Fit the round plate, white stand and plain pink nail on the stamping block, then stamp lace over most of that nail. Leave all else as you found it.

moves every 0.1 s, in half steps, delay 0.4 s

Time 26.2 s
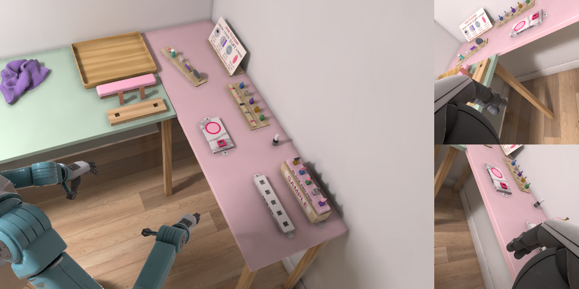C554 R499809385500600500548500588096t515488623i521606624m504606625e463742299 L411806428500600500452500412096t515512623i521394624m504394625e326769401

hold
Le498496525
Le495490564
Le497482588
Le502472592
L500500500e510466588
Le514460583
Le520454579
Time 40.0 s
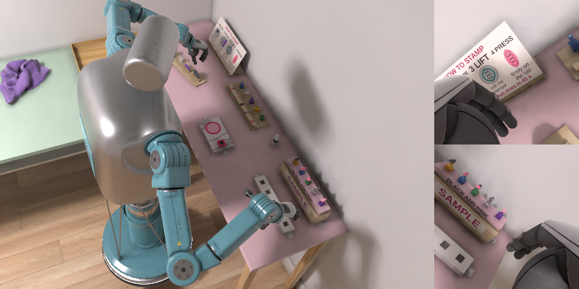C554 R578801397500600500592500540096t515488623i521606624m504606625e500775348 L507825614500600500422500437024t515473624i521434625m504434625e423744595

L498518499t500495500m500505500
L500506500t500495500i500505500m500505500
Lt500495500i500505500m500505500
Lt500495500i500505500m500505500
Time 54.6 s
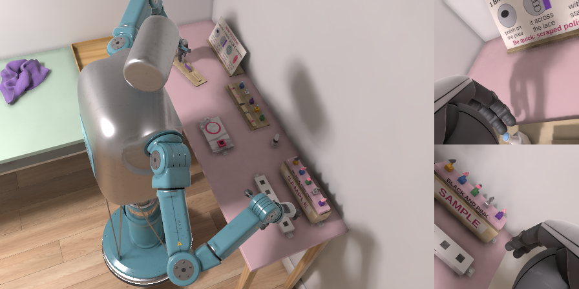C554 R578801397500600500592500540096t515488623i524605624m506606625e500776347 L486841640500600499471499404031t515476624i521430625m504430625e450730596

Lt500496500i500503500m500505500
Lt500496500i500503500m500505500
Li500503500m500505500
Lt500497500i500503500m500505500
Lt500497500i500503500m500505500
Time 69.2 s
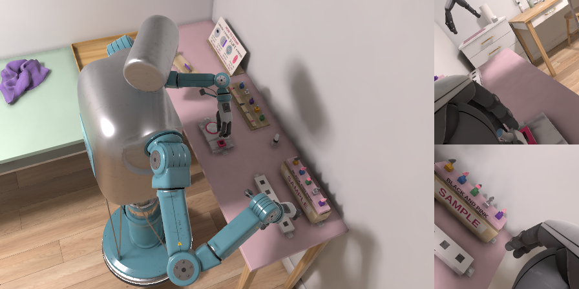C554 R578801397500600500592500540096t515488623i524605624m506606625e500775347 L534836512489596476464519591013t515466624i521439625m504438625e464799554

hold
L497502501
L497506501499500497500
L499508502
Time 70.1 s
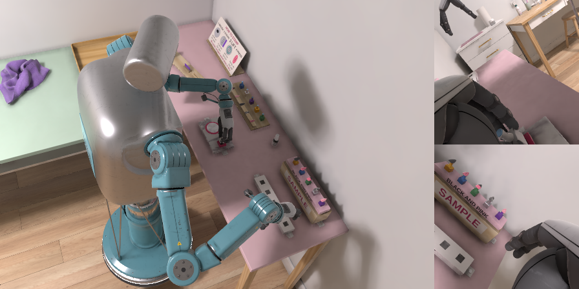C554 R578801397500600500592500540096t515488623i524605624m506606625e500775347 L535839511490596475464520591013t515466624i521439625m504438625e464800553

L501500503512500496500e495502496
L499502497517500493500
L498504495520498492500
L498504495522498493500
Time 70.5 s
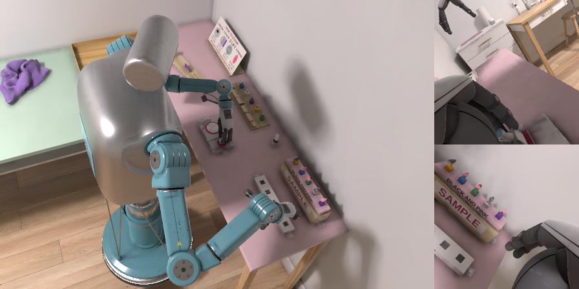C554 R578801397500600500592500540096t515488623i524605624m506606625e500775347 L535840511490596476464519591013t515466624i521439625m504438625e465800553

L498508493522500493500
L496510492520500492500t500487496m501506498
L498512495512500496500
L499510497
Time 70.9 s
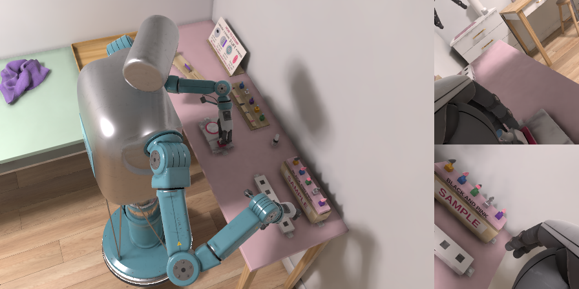C554 R578801397500600500592500540096t515488623i524605624m506606625e500775347 L535840510495599486465511593013t515466624i521438625m504438625e463800552

L500506500
hold
hold
L500500500
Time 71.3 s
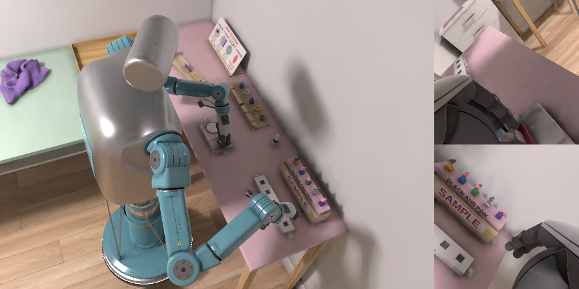C554 R578801397500600500592500540096t515488623i524605624m506606625e500775347 L535842509499600500465500594013t515467624i521439625m504438625e462801552

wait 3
L500502500500502500500t501492498i499506499m500503499
L498504499500504500500t500499500i500501500m500501500
L498504499502502501500t500501500i500499500m500499500
L500502500502498501500t500501500i500498500m500498500
L499498502t500501500i500497500m500497500
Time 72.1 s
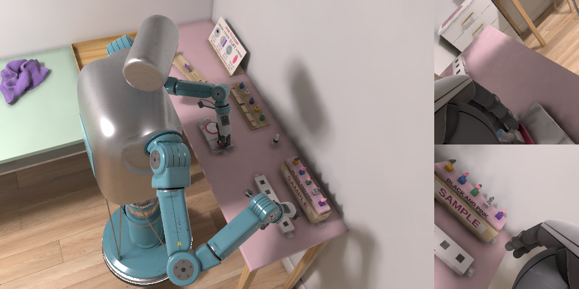C554 R578801397500600500592500540096t515488623i524605624m506606625e500775347 L535842509499600500465500594013t515467624i521439625m505439625e462801552

L497488501500498500500t500502500i500497500m500497500
L496466505500496500500t500506500i500493500m500494500
L492448516501490498500t500503500i500498500m500499500
L481448544499476497500t500506500i500494500m500495500
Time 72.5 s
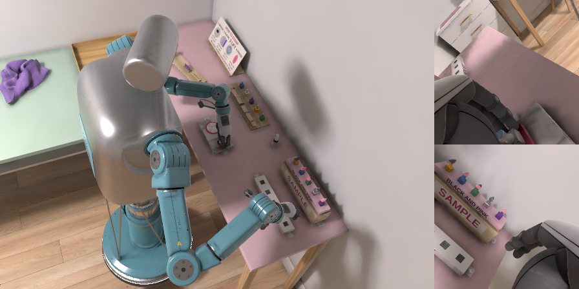C554 R578801397500600500592500540096t515488623i524605624m506606625e500775347 L535842509499600500466500594016t515469625i521438625m504438625e462801552

L467456573498462499500i500497500
L456470599498454499500t500504500i500497500
L449482612501452498500e399488542
L445488618501452498500e397482535
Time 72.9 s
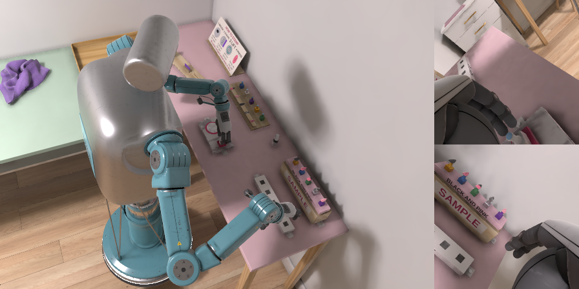C554 R578801397500600500592500540096t515488623i524605624m506606625e500775347 L534835511500600500462500592026t515473625i521432625m504433625e461800554

L447490619501454498500e401474530
L447492619501456498500e407470525
L446494621501456498500e412468516
L446494621499456497500e421468509
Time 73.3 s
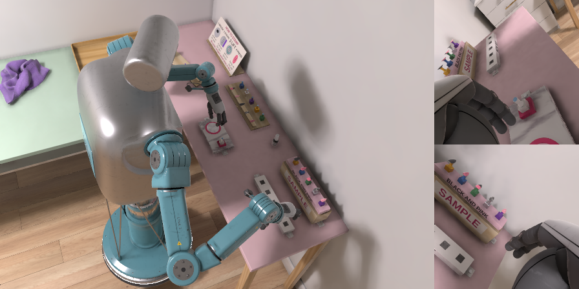C554 R578801397500600500592500540096t515488623i524605624m506606625e500775347 L524828534502600500431501573033t515477625i521429625m504429625e438797565

L446494621501456498500e432472502
L446496621500456500500e442476497
L446498621500458500500e453482495
L446498621501458498500e465486492
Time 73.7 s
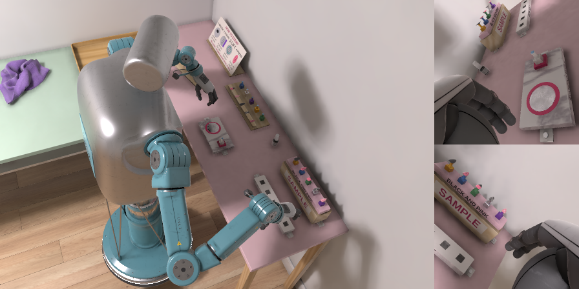C554 R578801397500600500592500540096t515488623i524605624m506606625e500775347 L512826560504600500411503546033t515477625i521429625m504429625e419790569

L446500621501458498500e475490493
L446500621501458498500e484492497
L447502619500458500500e494496500
L447504619502458501500
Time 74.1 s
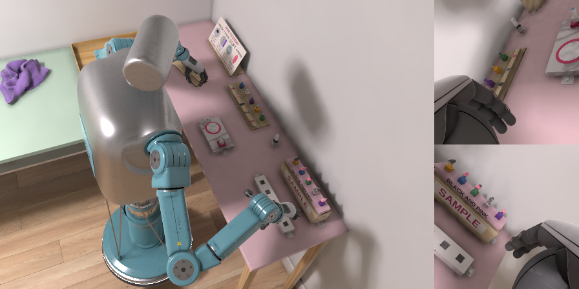C554 R578801397500600500592500540096t515488623i524605624m506606625e500775347 L501825586505600500401504515033t515477625i521429625m504429625e408786568

L448506620503458499500
L449508618501460498500
L450512614501460498500
L454516603502466501500
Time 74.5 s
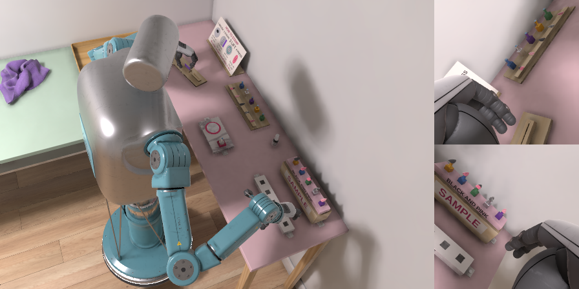C554 R578801397500600500592500540096t515488623i524605624m506606625e500775347 L491825609506600501401506488033t515477625i521429625m504429625e406785568

L463520583502476501500
L477518554502486501500
L490514528
hold
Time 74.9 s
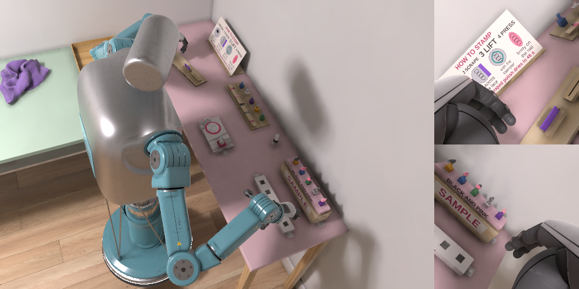C554 R578801397500600500592500540096t515488623i524605624m506606625e500775347 L478827638507600503411507456033t515477625i521429625m504429625e410783572

L499502502
L500502500500500500500
hold
hold
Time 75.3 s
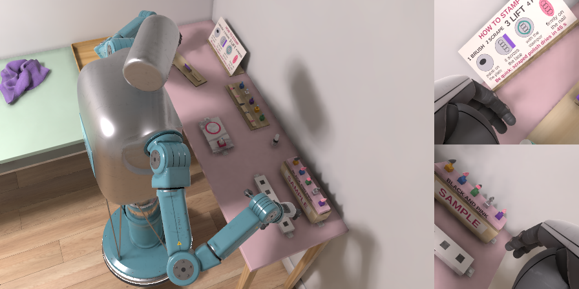C554 R578801397500600500592500540096t515488623i524605624m506606625e500775347 L474830648506600504415507448033t515477625i521429625m504429625e413782575

L503504499500490500500
L503510499500478500500
L500520500498468499500
L500528500498464499500
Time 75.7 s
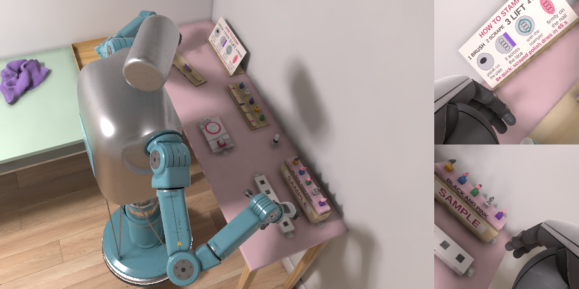C554 R578801397500600500592500540096t515488623i524605624m506606625e500775347 L474830648506600504415507448033t515477625i521429625m504429625e413782575

L502534501500474500500
L500536500t500496500i500502500m500503500
L500528500t500494500i500505500m500505500
L500518500t500494500
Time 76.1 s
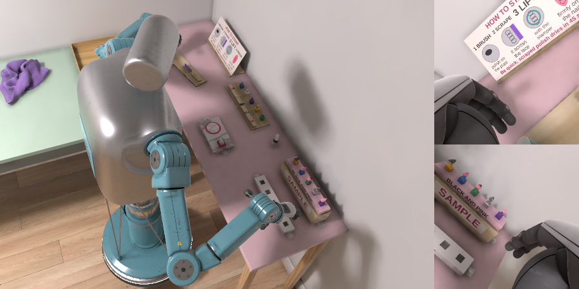C554 R578801397500600500592500540096t515488623i524605624m506606625e500775347 L474833648505600504426507434033t515477625i521429625m504429625e413786571

Lt500495500i500505500m500505500
Lt500495500i500505500m500505500
L500500500t500496500i500505500m500505500
Lt500498500i500505500m500505500
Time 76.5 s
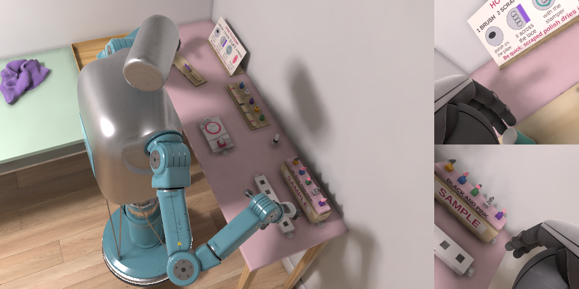C554 R578801397500600500592500540096t515488623i524605624m506606625e500775347 L474840648505600505431507428026t515473625i521432625m504433625e415788570

Lt500497499i500501500m500501500
Lt501491497i500504498m500501498
Lt501486495i499506497m500502498
Lt501486496i499508497m500504498
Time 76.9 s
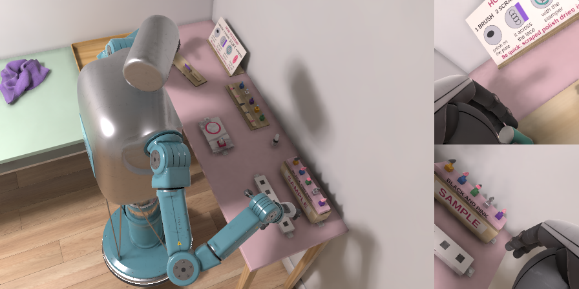C554 R578801397500600500592500540096t515488623i524605624m506606625e500775347 L474840648505600505431507428017t515470625i521437626m504437626e415788570

Lt501490497i499507498
Lt500493498i500506499m500504499
Lm500503499
L501496498
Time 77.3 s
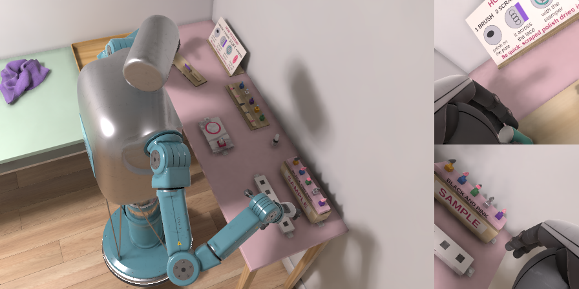C554 R578801397500600500592500540096t515488623i524605624m506606625e500775347 L474841648505600505431507428015t515467624i521437625m504437625e415788570

L506492496
L517492487
L528496480
L528500480
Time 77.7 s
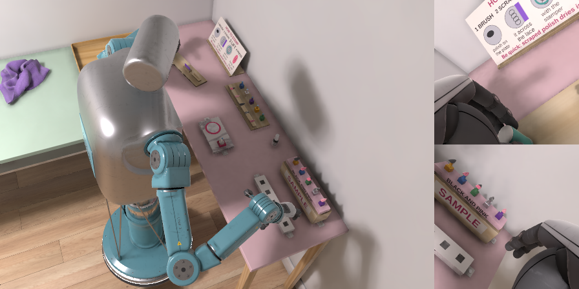C554 R578801397500600500592500540096t515488623i524605624m506606625e500775347 L474840648505600505431507428015t515468624i521438625m504437625e415788570

L522504484
L511506491
L503508497
hold
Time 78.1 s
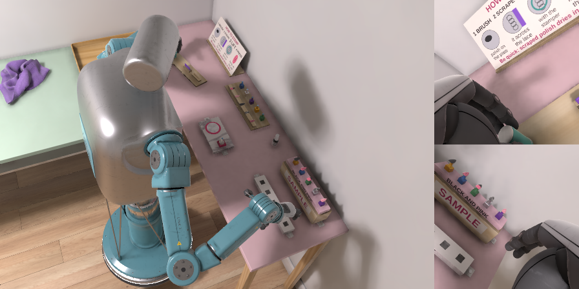C554 R578801397500600500592500540096t515488623i524605624m506606625e500775347 L478839645505600505431507428015t515468624i521438625m504437625e416789569

hold
hold
Lt500496499i500503499m500502499
L500500500500502500500t499500500i500501500m500501500
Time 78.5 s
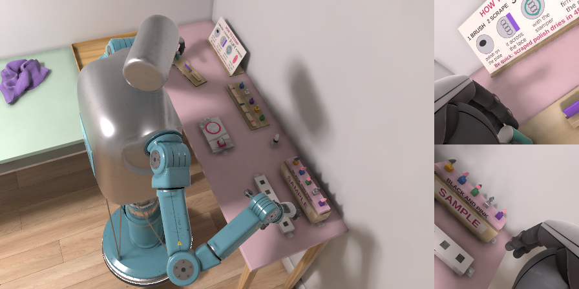C554 R578801397500600500592500540096t515488623i524605624m506606625e500775347 L480840644505600505431507428015t515468624i521438625m504437625e416790568

Lt500501500i500499500m500499500
L500500500500498500500t500501500i500498500m500498500
L500496500t500502500i500497500m500497500
L500490500t500502500i500497500m500497500
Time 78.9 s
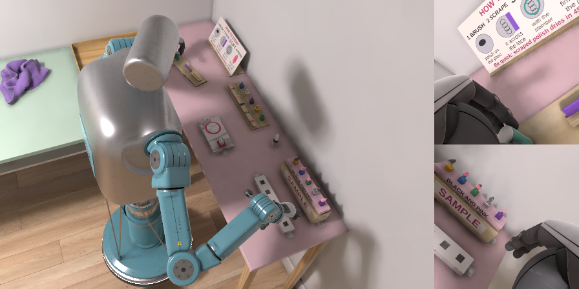C554 R578801397500600500592500540096t515488623i524605624m506606625e500775347 L480841644505600505431507428016t515469624i521438625m504437625e416790568

L500476500t500507500i500493500m500493500
L500464500
L500462500
L500472500
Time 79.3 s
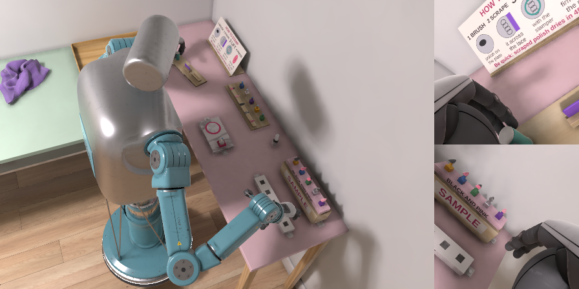C554 R578801397500600500592500540096t515488623i524605624m506606625e500775347 L480840644505600505431507428022t515471624i521435626m504435625e416790568

L500484500
hold
hold
hold
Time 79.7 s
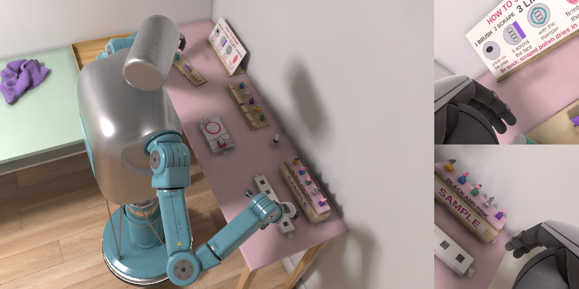C554 R578801397500600500592500540096t515488623i524605624m506606625e500775347 L480833643505600505431507428033t515477624i522429626m504429625e414788569

Lt500502500i499498500m500501500
Lt500509502i498490502m500508496
Lt500521502i496478502m501524477
Lt500529499i495473499m502525462
Lt501526497i496477496m501516461
Lm500505473
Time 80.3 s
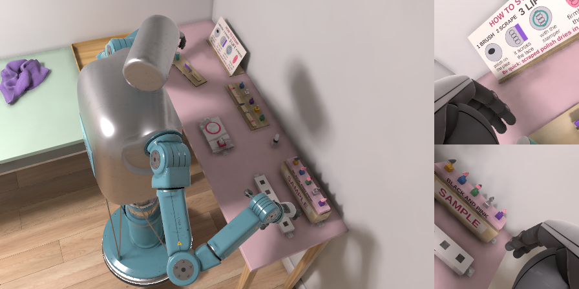C554 R578801397500600500592500540096t515488623i524605624m506606625e500775347 L480832643505600505431507428037t515480625i521426626m504431624e414788570

Lm501501487
Lm501501494
hold
Lt500495501i500505501
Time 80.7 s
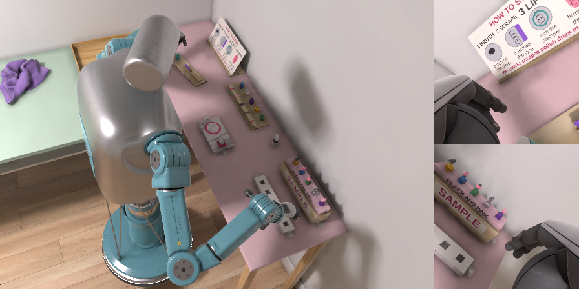C554 R578801397500600500592500540096t515488623i524605624m506606625e500775347 L480832643505600505431507428069t515510624i516397625m506456581e414788570

L499500502500496500500t500489501i500511501
L499498504500492500500t500487501i500512501
L497498503499486502500t500488499i500513495
L496496507497476501500t500489493i500513487
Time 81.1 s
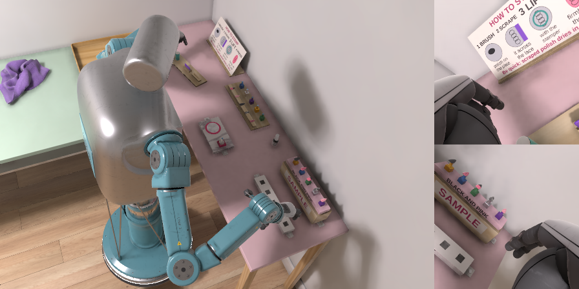C554 R578801397500600500592500540096t515488623i524605624m506606625e500775347 L480832643505600505431507428070t515511623i516396624m506457575e414788570

L492496510498468499500t500488485i500513483
L491494514498462499500t500490484i500510487
L489494513497458501500t500491488i501510494
L486494516497456501500t501489495i501510499
